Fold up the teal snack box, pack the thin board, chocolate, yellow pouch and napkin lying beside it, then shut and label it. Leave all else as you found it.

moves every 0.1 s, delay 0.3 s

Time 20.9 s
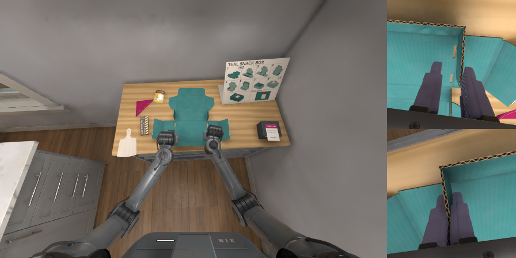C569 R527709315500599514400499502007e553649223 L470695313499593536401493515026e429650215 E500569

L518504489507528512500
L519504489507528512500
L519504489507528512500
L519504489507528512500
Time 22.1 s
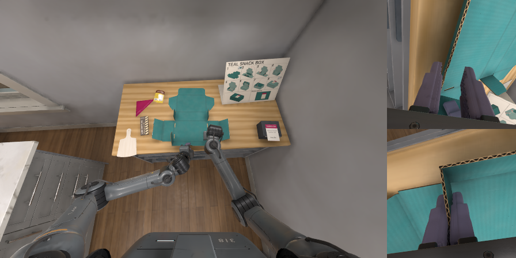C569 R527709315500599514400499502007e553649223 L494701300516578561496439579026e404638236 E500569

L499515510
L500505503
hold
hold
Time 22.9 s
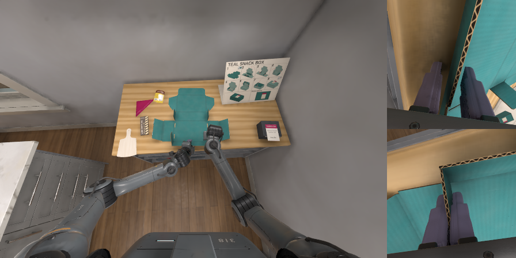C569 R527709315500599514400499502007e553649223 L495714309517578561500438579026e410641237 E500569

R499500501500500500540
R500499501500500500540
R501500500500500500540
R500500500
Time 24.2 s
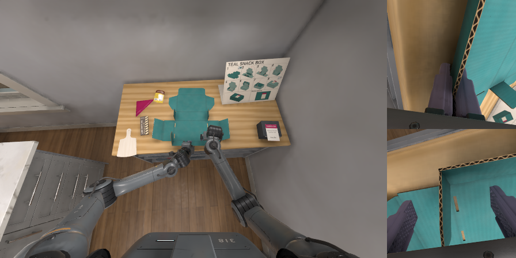C569 R527708315500599516400500502094e553649223 L495714309517577561500438578007e410640237 E500569

R499483519506479494500 L500497506477501498500
R500493521502476493500 L499498505476501498500
R501500523500475492500 L499499505475500497500
R500503526499472491500 L498500505472500498500
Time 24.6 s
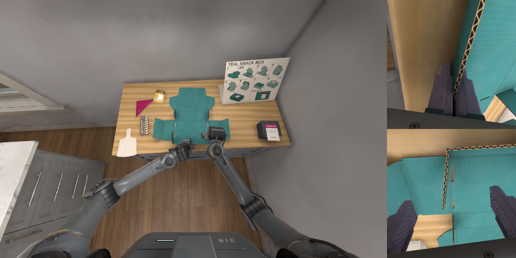C569 R527694318500595532401505484094e562650220 L495713311518587547501453588007e412642236 E500569

R500502529499470491500 L499501504472500498500
R501502530499470491500 L503501501481500498500
R500503528499469490500
R500503526499469490500 L501502496
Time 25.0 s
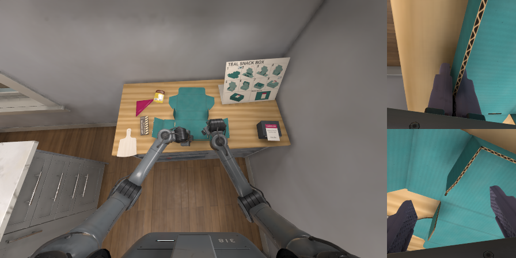C569 R528694327499595532414516451094e560649226 L494712313519597516501483599007e433645238 E500569

R501503527499470490500
R501503529499470490500
R501505531498470491500
R501513532497477494500
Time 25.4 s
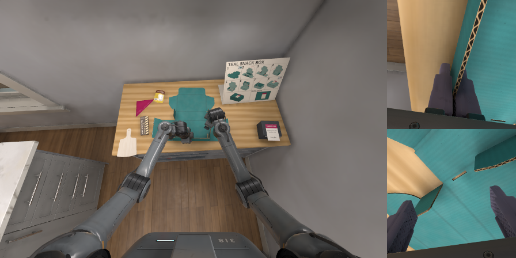C569 R528695341499596529450525417094e558645239 L495712313520598501501499600007e443643244 E500569

R500520532496485496500
R500525522495493498500
R501527511494498499500
R500520497494500500500
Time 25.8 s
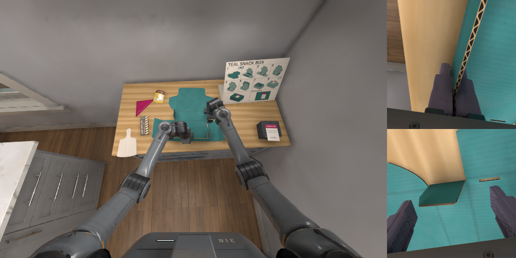C569 R528700356500597525495525403094e557636255 L495712313519598501501499600007e443643244 E500569

R499502485496501500500e499511488
R500490476495501500500
R501483474491501500500
R501481473488500500500
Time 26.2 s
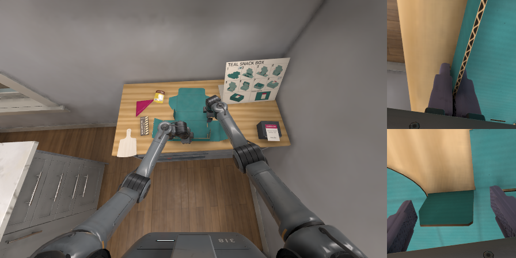C569 R528709360500599517500517401094e552623269 L495712313520598501501499600007e443643244 E500569

R500483471487500500500
R500490474489500500500
R501497485
hold
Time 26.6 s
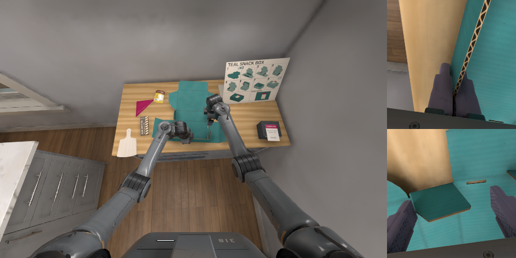C569 R528701349499600504500504400094e552631261 L495712313520598499503500600007e443643244 E500569

hold
hold
R500503489496503499472
R500503481494505499500
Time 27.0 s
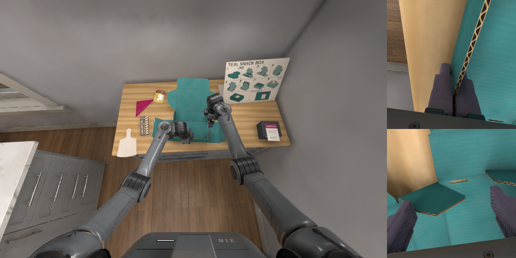C569 R528698345499600498500498400094e551632259 L495712313520598499503500600007e443643244 E500569

R500505477495504500500
R500509474
R500512474498501500500
R500513478499500499500
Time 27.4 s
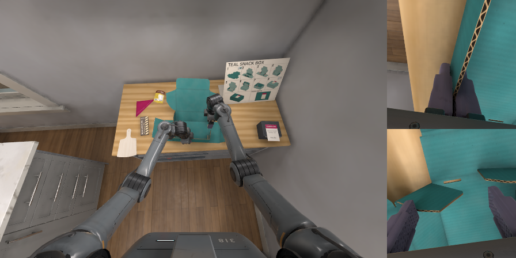C569 R528697341499600496496496400082e551634257 L495712313520598499503500600007e443643244 E500569

R500513484501500499500
R499512489503501500500
R499510492502501500500
L499500501500498499500
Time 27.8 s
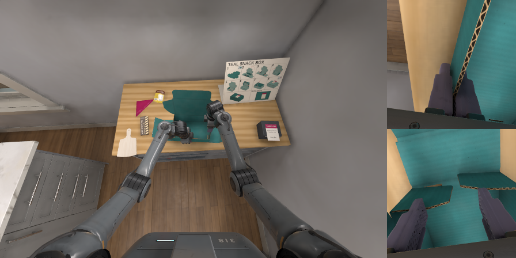C569 R528699333499600496495496400066e551639248 L495712313520598499503500600007e443643244 E500569

hold
hold
Le494498504
L500500501e488495511
Le484492515
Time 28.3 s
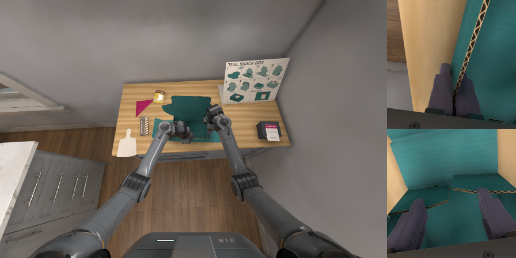C569 R527701331500600501495501400066e552642244 L495712313520598500502500600007e443643244 E500569

Le483491516
Le484490517
Le484489517
Le485488517
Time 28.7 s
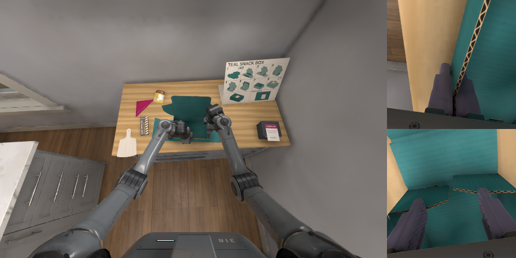C569 R527701331500600501495501400065e552642244 L495712313520598500502500600007e439641248 E500569

Le486487516
Le487486516
Le488485517
Le489484517
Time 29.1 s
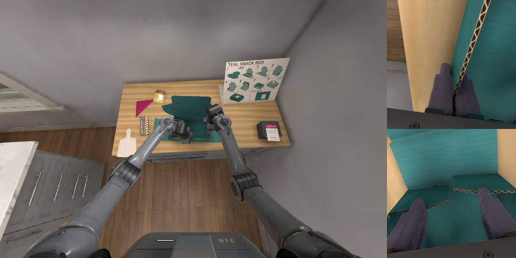C569 R527701331500600501495501400065e552642244 L495712313521598500502500600007e432636256 E500569

Le491483516
Le492482516
L500500501500498500540e494485514
L500501501500498500540e497492507
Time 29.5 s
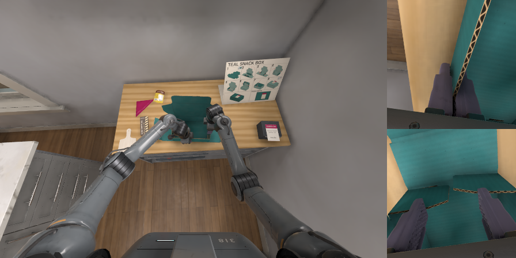C569 R527701331500600501495501400065e552642244 L495712313521598500502500600007e427629263 E500569

L500501501500498500540
L500501501500498500540
L500501500500499500539
hold
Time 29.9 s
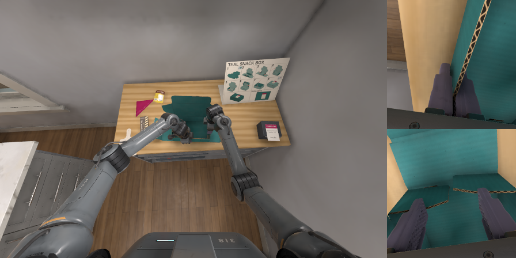C569 R527701331500600501495501400065e552642244 L495712313521598500502500600007e425623269 E500569

hold
hold
hold
hold
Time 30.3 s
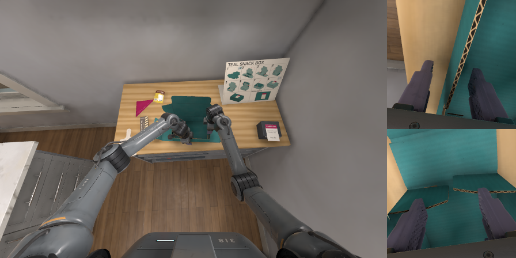C569 R527701331500600500495500400066e552642244 L495713313521598500501500600046e425623269 E500569

L499491499
L498470499500501500500e489488507
L493457501501498500500e481485508
L481462505501487499500
L470474508500477497500
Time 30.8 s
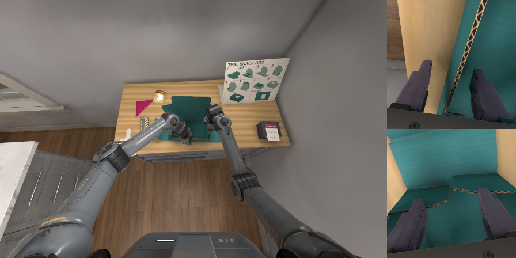C569 R527701331500600500495500400066e552642244 L495712313521598500501500600050e424623269 E500569

L464487510501471496500
L462495511501468496500e468508476
L461498511501467496500
L461498511502467496500
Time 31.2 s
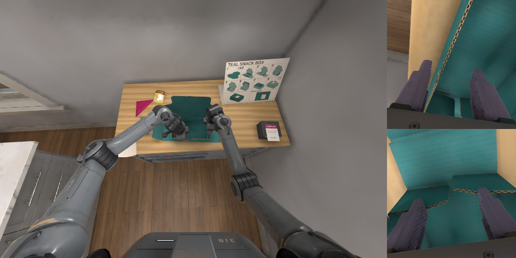C569 R527701331500600500495500400066e552642244 L490696315522597504488498599050e413619269 E500569

L461498511502467496500
L460498511501467496500
L460497511502467496500
L460497511502467496500
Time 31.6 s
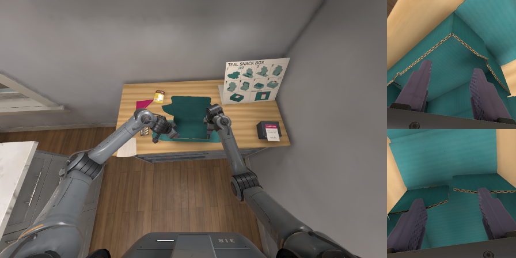C569 R527701331500600500495500400066e552642244 L471693322523595520437499577050e400621259 E500569

L458498512502467496500
L455500513503471496500
L452504514503480497500
L450507516504488499500
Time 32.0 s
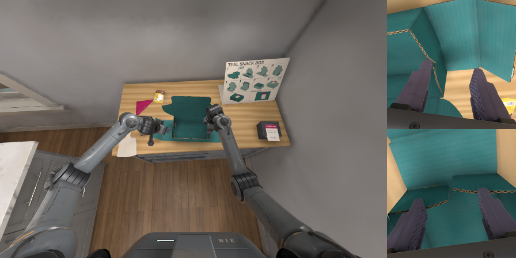C569 R527701331500600500495500400066e552642244 L453691327515594532407503536050e391622250 E500569

L450509518504495499500
L458516515504499500500
L475526509
L493534502501500500500
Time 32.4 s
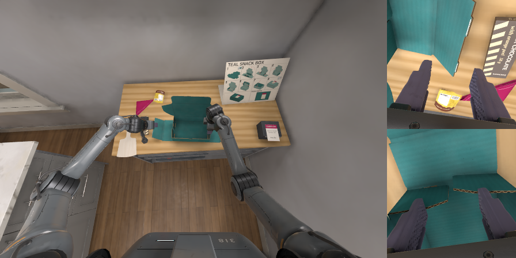C569 R527701331500600500495500400066e552642244 L432692335507591540400507504050e384620244 E500569

L506533499500501498500e510508502
L516524498500501496500
L525510498500500494500
L532501497500500493500
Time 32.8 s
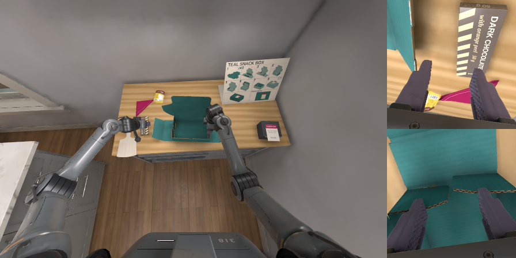C569 R527701331500600500495500400066e552642244 L420703340507590543400507502050e384621242 E500569

L536496497499500493500
L537491497499500492500
L536483497499501491500
L538477497499501490500
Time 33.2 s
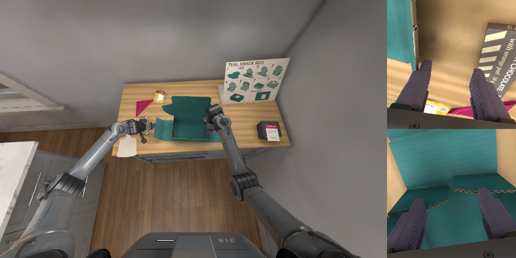C569 R527701331500600500495500400066e552642244 L430708340515589544401515503049e388624243 E500569

L540481498499500490500
L542489498499501492500e512505508
L540497498499501495500
L535503498499500499500
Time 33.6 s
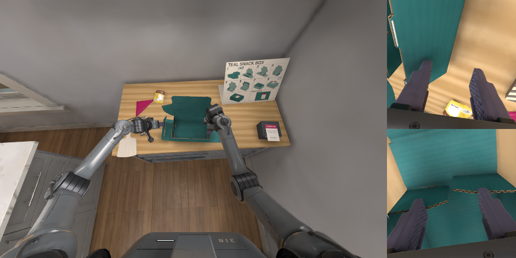C569 R527701331500600500495500400066e552642244 L445701339527587542404528503049e391626244 E500569

L529508497500500504500
L523512498502500509500
L518516498503499516500
L512518498505499520500
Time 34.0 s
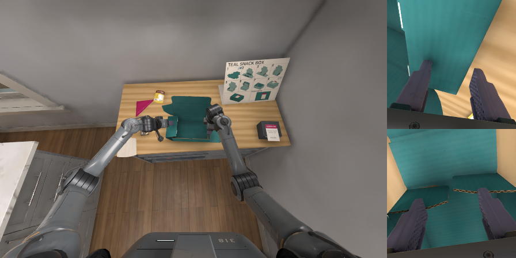C569 R527701331500600500495500400066e552642244 L463698338534585540407536503049e398629247 E500569

L504521498509499520500e510500508
L494522499511499517500
L486519502507499512500
L484514504503499508500
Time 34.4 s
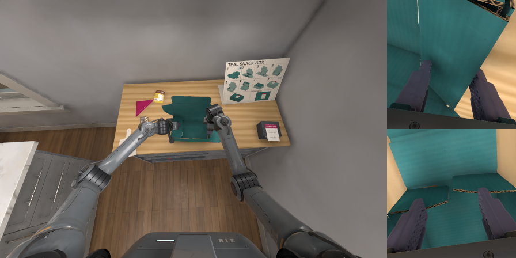C569 R527701331500600500495500400066e552642244 L471704338515588545401515503050e406632251 E500569

L490507503501500504500
hold
hold
hold
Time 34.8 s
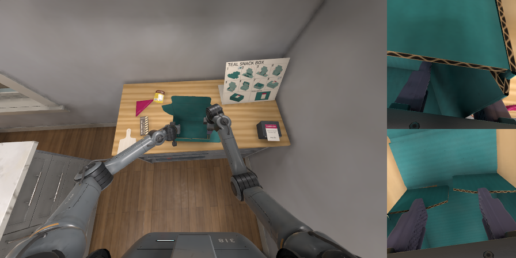C569 R527701331500600500495500400066e552642244 L469711339499584554400497503050e408631253 E500569

hold
hold
L496501500500500501460
L497501500500500501460
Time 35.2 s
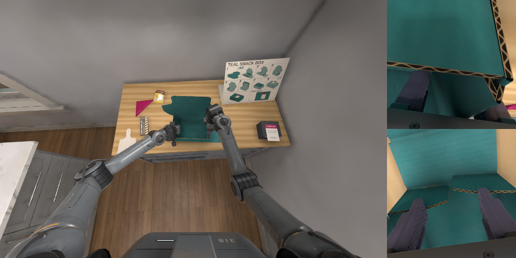C569 R527701331500600500495500400066e552642244 L468712340498584555400495504050e407631253 E500569

L497500500500500501460
L496500500500499501460
L494500501500499501473
L499501500
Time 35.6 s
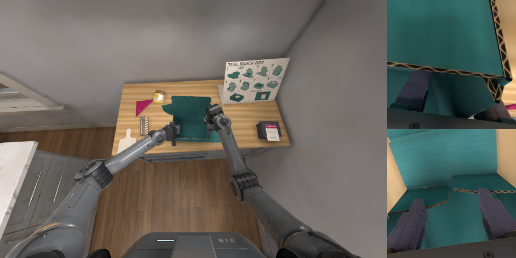C569 R527701331500600500495500400066e552642244 L468712340498584555400495504050e408630253 E500569

hold
hold
hold
hold
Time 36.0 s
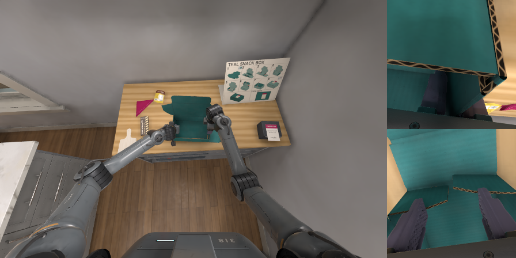C569 R527701331500600500495500400066e552642244 L467712340499584555400496504016e407630253 E500569

hold
hold
hold
hold
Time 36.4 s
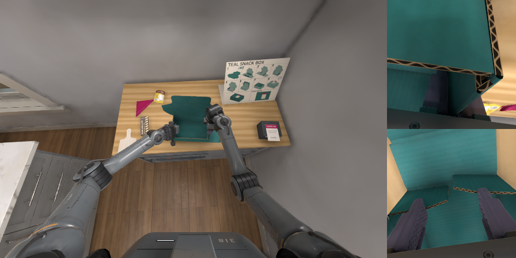C569 R527701331500600500495500400066e552642244 L466712340499584554400496504014e407630253 E500569

hold
hold
hold
L502505499500499501507
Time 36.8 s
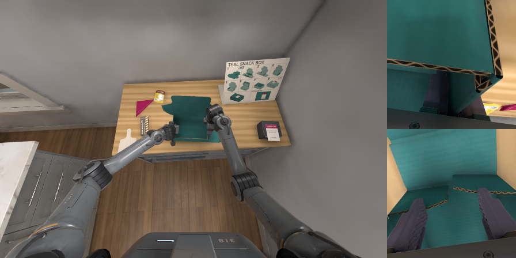C569 R527701331500600500495500400066e552642244 L466712340499584554400496504014e407630253 E500569

L502509499
L502511498501499503500
L501512498501499505500
L500514498500499505507
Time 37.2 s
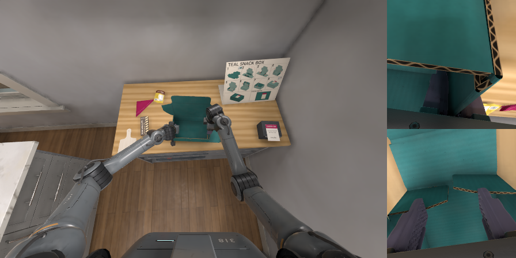C569 R527701331500600500495500400066e552642244 L466712340499584554400496505014e407630253 E500569

L501514498500499504500
L501515498501499503500
L501515498501499503507
L501515498
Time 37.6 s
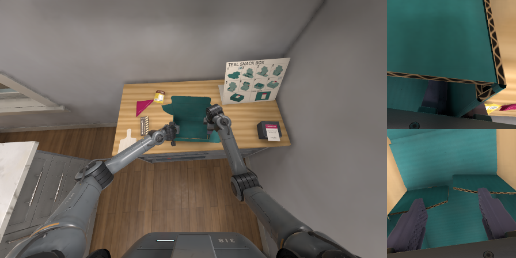C569 R527701331500600500495500400066e552642244 L466713340497584554400493505016e408631254 E500569

L501513498502500502507
L501513498
hold
L501513498502499502490
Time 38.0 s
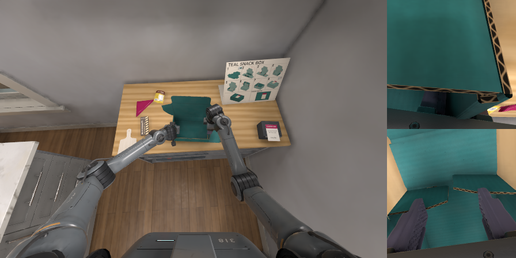C569 R527701331500600500495500400066e552642244 L466714340495584553400491504017e409631254 E500569

hold
Re503499503
hold
Re504497506
hold
Re505496508 L501513498502500503500
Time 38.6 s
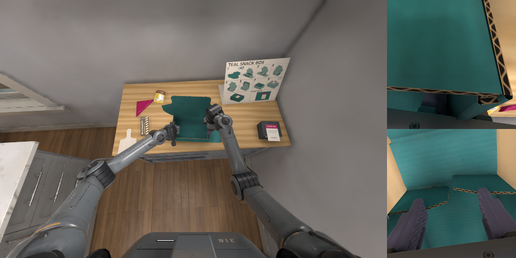C569 R527701331500600500495500400066e553642245 L466714340495584553400491504016e409631254 E500569

Re507495511
R502507497500500500485e507495510 L501513498502500503510
Re506497506
hold
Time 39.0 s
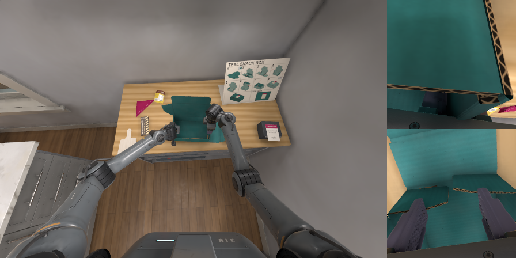C569 R527701331500600500495500400066e554640248 L466715340495584553400492504016e409631254 E500569

hold
R503506497
hold
hold
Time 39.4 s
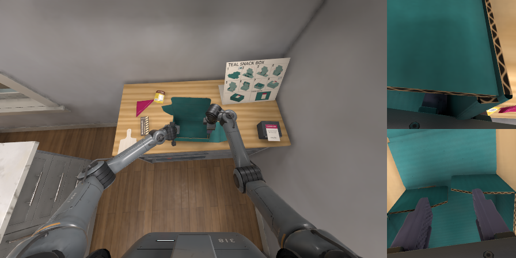C569 R527701331499600500495500400052e555638251 L466715340496585553400492504015e410631254 E500569

hold
R503504497500501500500
R504490499501504500500
R507474501501508501500
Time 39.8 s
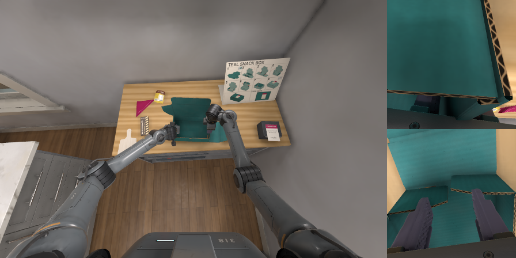C569 R527701331499600500495500400051e555638251 L466715340495585553400491504026e410631254 E500569

R512475500503517504500
R516488497504527506500
R519497495505531506500
R518499496505531506500
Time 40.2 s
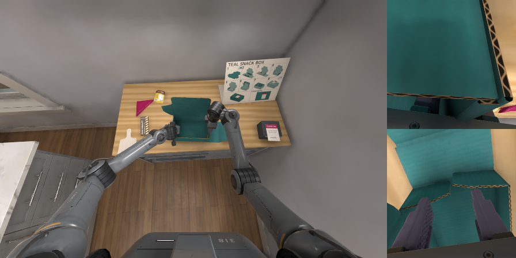C569 R528695331498600501489501401051e552639249 L466715340494585553401490504026e410631254 E500569

R519500495505531507500
R518499495505531507500 L501513498
R519499495505531506500
R519499496505531506500
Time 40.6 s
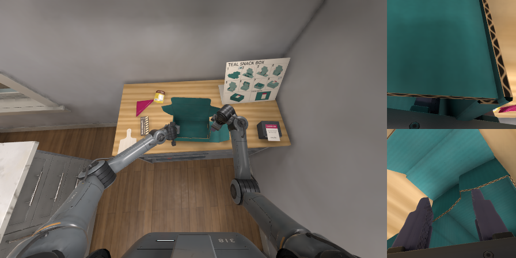C569 R536692330490599512442505419051e552644239 L466715340494585553401490504026e410631254 E500569

R520500495505530507500
R521500496506530507500
R526500497506531506500 L501512498
R531501499506529506500 L501511498
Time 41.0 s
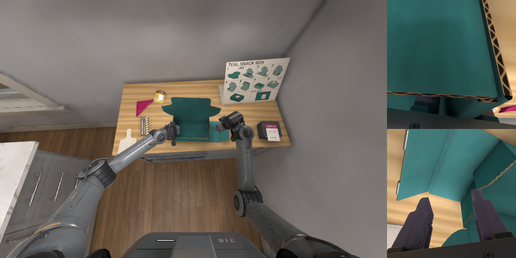C569 R543691329489597524413503450051e555648228 L466715340494585553401490504026e410631254 E500569

R540505505506521505500 L501510498
R547509510505511502500 L501509498
R546514512504504500500
R540518511504501500500e512499507
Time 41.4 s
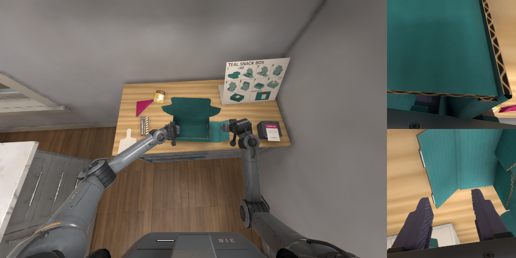C569 R556691328494592538400494498051e561650219 L466715340494585552401490504026e410631254 E500569

R524526506
R507534501
R491529499500500502500
R483518499500500504500
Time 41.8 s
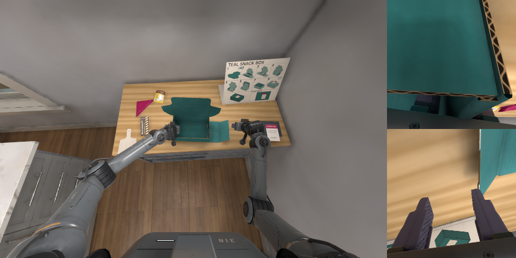C569 R574698334495590544400492505051e565650220 L466715340494585553401490504026e410631254 E500569

R475508500500500505500
R470501500500500506500
R468494500500500508500
R466490499500500508500
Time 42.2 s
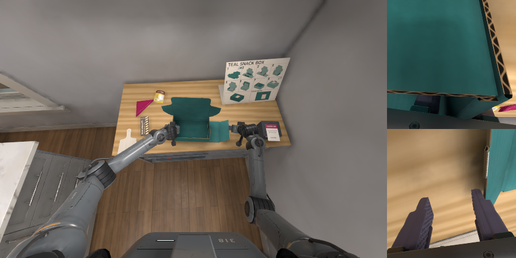C569 R569709334491589544401488505050e566650221 L466715340494585553401490504026e410631254 E500569

R466484500500500508500
R464479500499499510500
R462482500499499510500
R460488501499499508500e484496504
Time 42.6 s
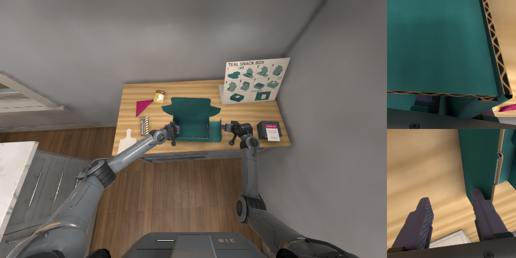C569 R555705335481588544403477505050e558650221 L466715340494585553401490504026e410631254 E500569

R463496500500500505500e496499501
R468502500
R472507500500500497500
R476510500500500492500
